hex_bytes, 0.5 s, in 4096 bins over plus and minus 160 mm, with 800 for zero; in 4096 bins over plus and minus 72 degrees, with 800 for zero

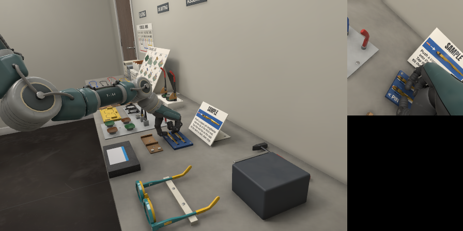R -42 375 793, -1 100 0, 90 1 43, 6, tips 17 32 107, 18 62 108, 7 44 66, -10 42 58, -22 41 53. Base. Camera 382, -3 35 94, 100 7 0

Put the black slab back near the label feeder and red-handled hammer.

6276DB6E4802802834EC680080080080B7F38028007FF8408057FF83F7FA80383E800800800
